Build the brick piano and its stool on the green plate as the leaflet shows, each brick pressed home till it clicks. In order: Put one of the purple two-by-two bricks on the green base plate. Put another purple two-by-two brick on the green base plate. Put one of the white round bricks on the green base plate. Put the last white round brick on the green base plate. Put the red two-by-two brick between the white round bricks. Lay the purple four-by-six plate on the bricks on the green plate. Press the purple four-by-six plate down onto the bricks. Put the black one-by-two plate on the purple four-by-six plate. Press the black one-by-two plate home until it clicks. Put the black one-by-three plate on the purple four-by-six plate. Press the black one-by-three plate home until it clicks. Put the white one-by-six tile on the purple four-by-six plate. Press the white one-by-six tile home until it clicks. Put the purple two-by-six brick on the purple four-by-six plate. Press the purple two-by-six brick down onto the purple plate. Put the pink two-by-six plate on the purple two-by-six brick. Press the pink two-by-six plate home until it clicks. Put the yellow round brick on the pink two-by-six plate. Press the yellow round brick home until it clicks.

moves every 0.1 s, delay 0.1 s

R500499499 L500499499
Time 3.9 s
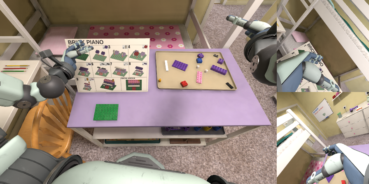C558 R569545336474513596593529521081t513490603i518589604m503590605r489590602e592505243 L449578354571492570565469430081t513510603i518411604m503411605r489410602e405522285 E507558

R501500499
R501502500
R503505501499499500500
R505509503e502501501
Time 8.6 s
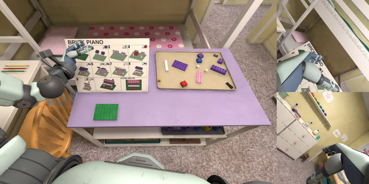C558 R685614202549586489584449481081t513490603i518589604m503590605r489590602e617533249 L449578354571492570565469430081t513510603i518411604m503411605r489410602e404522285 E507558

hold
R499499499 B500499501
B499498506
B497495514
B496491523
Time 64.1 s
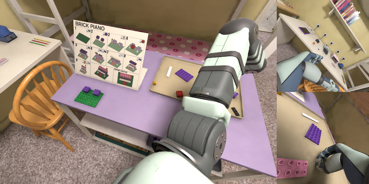C553 R597636378500600500470500595009t513528604i520549605m506549605r492534550e568544335 L373579260484492598594469512081t513510603i518411604m503411605r489410602e403523184 E453553

R500488499t501510497r500500498
R499480499
R491474495500499500500
R477471490500497500500r500501499
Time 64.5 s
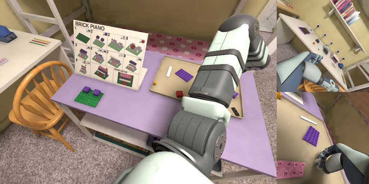C553 R595629377500600500470500595009t513528604i520549605m506549605r492534548e564539334 L373579260484492598594469512081t513510603i518411604m503411605r489410602e403523184 E453553

R463477484500496500500
R453487480500496500500
R447495479500495501500
R445499478499494501500r499501499
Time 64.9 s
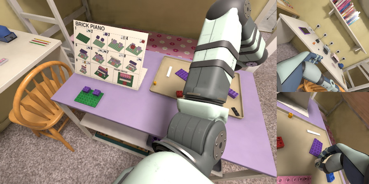C553 R577623370500600500464500593009t513528604i520549605m506549605r492535548e550529335 L373580260484492598594469513081t513510603i518411604m503411605r489410602e403523184 E453553

R445499478499494500500
R445499479500493500500
R446499480500493501500
R445498481500493501500
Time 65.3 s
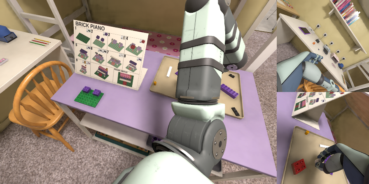C553 R557623363500600500456500590009t513528604i520549605m506549605r491536547e539525334 L373579260484492598594469513081t513510603i518411604m503411605r489410602e403523184 E453553

R445498482500493500500
R445499483500493500500
R444499484499492500500
R444498486499492501500e452498484
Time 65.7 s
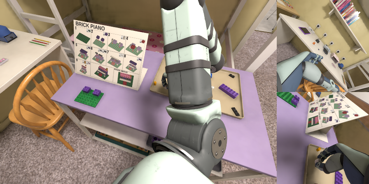C553 R530623355500600500446500584009t513528604i520549605m506549605r491536547e519520328 L373579260484492598594469513081t513510603i518411604m503411605r489410602e403523184 E453553

R444498488500492501500
R443499490500493501500
R443499492500493500500
R443499493500492500500
